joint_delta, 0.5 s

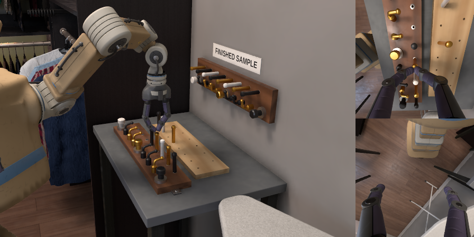R joints 161 5 -117 89 -77 68 75, 324 -123 1105, 0 0 -100, 0 100 0, 126, tips 0 -74 146, 0 74 147. L joints 138 -1 86 119 68 40 23, 223 519 968, 0 -1 -100, 50 87 -1, 0, tips 0 6 147, 0 -8 147. Torso joints 381. Base. Camera 919 -323 1423, -55 75 -36, 81 59 1

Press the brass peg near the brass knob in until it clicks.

R501497497496500503497500 L486507520517480471485501t500493498i500510496 B500500500
